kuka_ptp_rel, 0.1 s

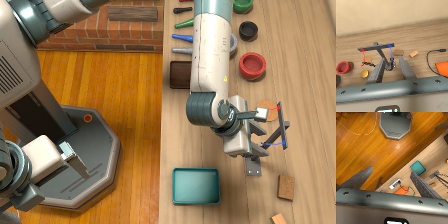R joints 128 13 -93 86 -53 97 -105, 523 14 1290, 0 0 -100, 0 100 0, 128. L joints -43 136 34 107 75 -72 -72, 673 476 1110, 40 50 -77, 78 -62 0, 46. Torso joints 712. Camera 724 117 1862, -32 27 -91, 61 79 1

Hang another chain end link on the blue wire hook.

L: PTP_REL {A1 1.67, A2 0.47, A3 0.84, A4 0.37, A5 2.91, A6 -1.28, A7 -0.77}
L: GRIP(62.8)
